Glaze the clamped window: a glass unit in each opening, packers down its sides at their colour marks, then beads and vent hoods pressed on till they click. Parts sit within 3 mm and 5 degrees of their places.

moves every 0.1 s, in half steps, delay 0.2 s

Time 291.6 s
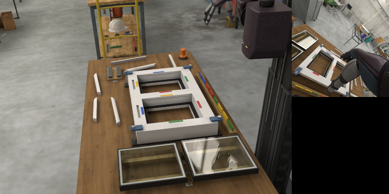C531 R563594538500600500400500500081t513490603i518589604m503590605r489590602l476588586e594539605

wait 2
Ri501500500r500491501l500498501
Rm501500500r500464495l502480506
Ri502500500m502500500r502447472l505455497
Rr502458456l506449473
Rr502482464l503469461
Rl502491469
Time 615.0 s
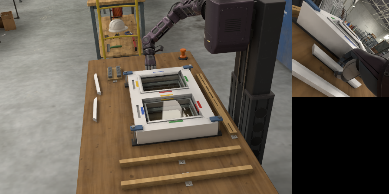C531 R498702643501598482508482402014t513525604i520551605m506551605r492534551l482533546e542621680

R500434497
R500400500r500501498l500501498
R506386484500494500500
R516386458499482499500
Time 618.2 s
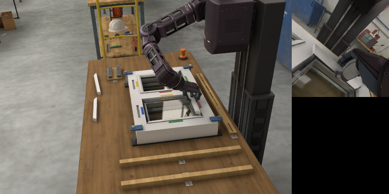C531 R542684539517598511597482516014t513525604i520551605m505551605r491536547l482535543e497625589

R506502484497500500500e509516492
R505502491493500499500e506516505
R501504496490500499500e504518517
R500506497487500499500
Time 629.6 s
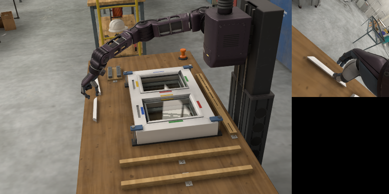C531 R424688563517599502402517488028t513519605i520559605m505559605r492534556l482533550e490627609

R501528499500502503500
R501510499
hold
hold
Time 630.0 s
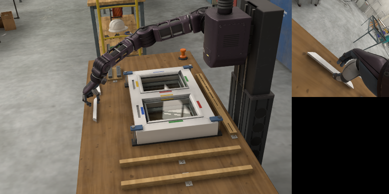C531 R424695563516599502402516488028t513519605i520559605m505559605r492534556l482533550e491631607

hold
R501518499
R501536499501500499500
R501544499
R501534499
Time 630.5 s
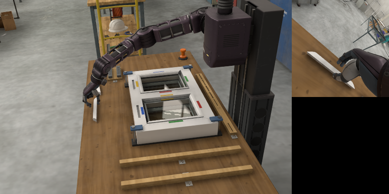C531 R424698563516599502402517488028t513519605i520559605m505559605r492534556l482533550e491633606

hold
R503506500
R503504500
Rt500506499i500496500m500496500
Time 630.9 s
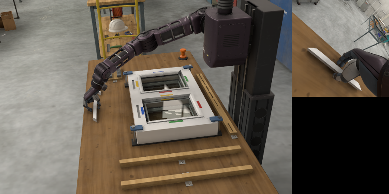C531 R424702563516599502402516488027t513519605i520559605m505559605r492534556l482533550e492636603

hold
Rt500505500i500496500m500496500
Rt500503500i500496500m500495500
Rt500503500i500496500
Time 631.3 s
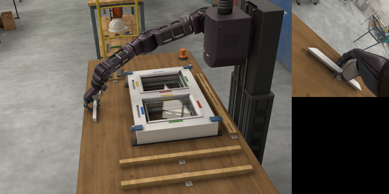C531 R424703563516599502402516488019t513524604i520556605m505556605r492534556l482533550e492636603

Rt500501500i500496500m500495500
Rt499500500i500499500m500499500
Rt500505499m500498499r500500499
Rt501511497i499498499m500497498r500500497l501500498
Rt501513496i499496499m500495498
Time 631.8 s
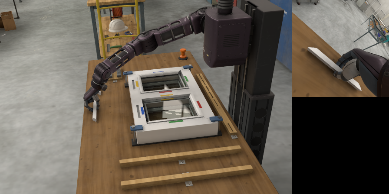C531 R424703563516599502402516488016t513524605i520553605m505552605r492534555l482533550e492636603

Rl501500498
Ri499495499m499494498r500500498l501500498
Rr500500498
Ri499494498r500500498l500500498
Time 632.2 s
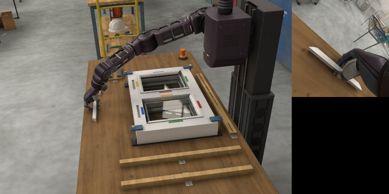C531 R424703563516599502402516488014t513526604i520553605m506553605r492534553l483533548e492636603

hold
R503498500r500500498l500500498
R503482500
R503462500
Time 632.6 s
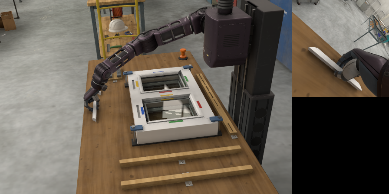C531 R424703563517599502402517488014t513526604i520552605m505552605r492534550l482533545e492636603

R503432500i500495499r500501498l500501499e488456529
R503412497e486444528
R503400500e489440530
R503402497e493446523
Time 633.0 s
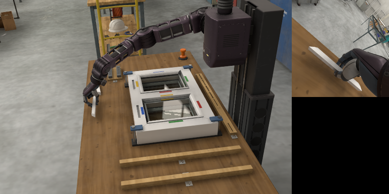C531 R424689563516599502402516488014t513526604i520553605m505552605r492534548l482534544e490628608

R501416499
R503440497
R503468497
R503486497
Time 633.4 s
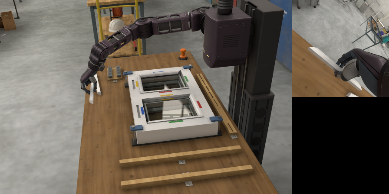C531 R424675563516599502402517489014t513526604i520553605m505552605r492535548l482534544e489620611

hold
hold
R503500500
B498502497
B494510487
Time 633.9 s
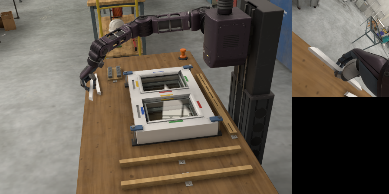C531 R424674563517599502402517488014t513526604i520553605m505552605r492535548l482534544e489619611

B487521472
B481533457
B475543445
B471551435
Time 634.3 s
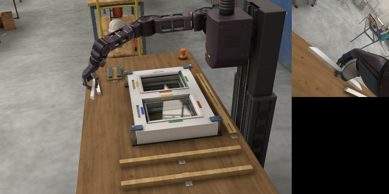C531 R430674569517599501401517497014t513526604i520553605m505552605r492535548l482534544e497619611

B469556428
B468559423
B468559423
B468556427
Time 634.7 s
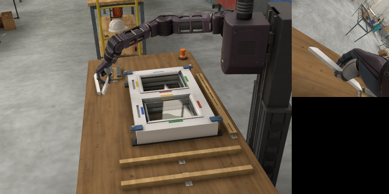C531 R445674578517599498403517515014t513526604i520553605m505552605r492535548l482534544e520619607

B471552433
B474546441
B480536453
B485525467
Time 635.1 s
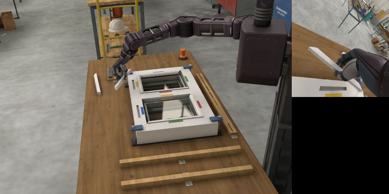C531 R465674585516599494408517535014t513526604i520553605m505552605r492535548l482534544e542619599

B492514481
hold
hold
Rt501510497i498494498r500501499l500501499
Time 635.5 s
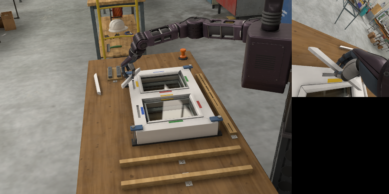C531 R469674586515599494410517540014t513526604i520553605m505552605r492535548l482534544e549619596

hold
hold
R530496505500492500500
R560498516500484500500
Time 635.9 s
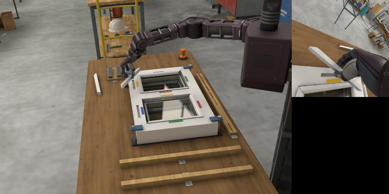C531 R469674586516599494409517539014t513526604i519553605m505552605r492535547l482535543e549619596

R597498530500476500500
R615498533500472500500
R625498536500468500500
R628498536500466500500e614492585
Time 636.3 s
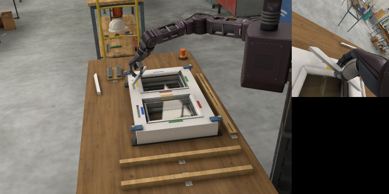C531 R488674592516599497404516524014t513526604i519553605m505552605r492535547l482535543e562618613

R627498535499466499500e618488572
R627498535500468497500
R625502534500468497500
R615508530499470499500
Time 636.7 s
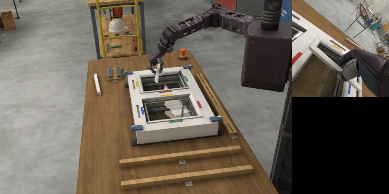C531 R509674599516599500401516504014t513526604i519553605m505552605r492535547l482535543e585617628

R582520522499478499500
R549530511499488499500
R520524504501494499500
hold
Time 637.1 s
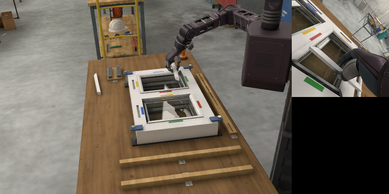C531 R526677604516599502402516489014t513526604i519553605m505552605r492535547l482535543e602618633

R501500499t500510498i500494498m500494497r499501500
hold
hold
hold
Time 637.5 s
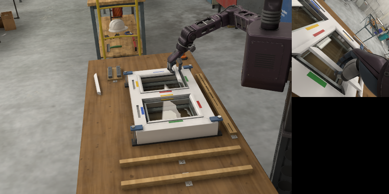C531 R527679604516599503402517488014t512526605i520552605m505552605r491536547l482535543e603618633

hold
R499500499
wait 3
R522512490507500501500
R541524481514498502500
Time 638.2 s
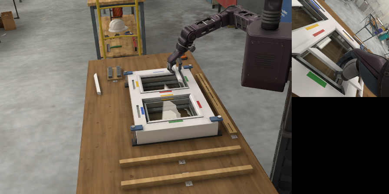C531 R527679605516599503402517488014t512525605i520552605m505552605r491536547l482535543e603618633

R542526473513498501500
R525518472
R511512472
R506506476
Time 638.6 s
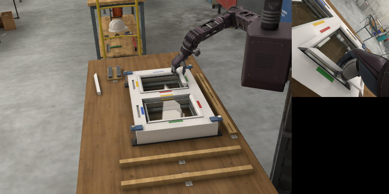C531 R533683601516598509402517489014t512525605i520552605m505552605r491536547l482535543e606620633

R505504486494500500500
R502504494490500499500
R501506499487500499500t502512496m500495498
R500504497489500498500
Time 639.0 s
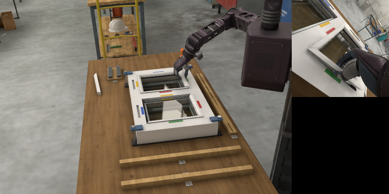C531 R535684598516598508402517488014t511525605i520552605m505552605r491536547l482535543e606621633

R503504497491502498500
R503504497
R505504497
R508504497499500499500
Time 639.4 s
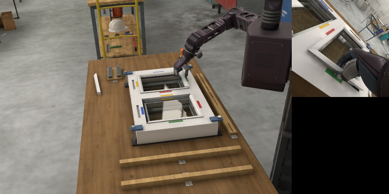C531 R535685598517599501402517488013t512526604i520552605m505552604r491536547l482535543e607621633

hold
hold
hold
R501498496
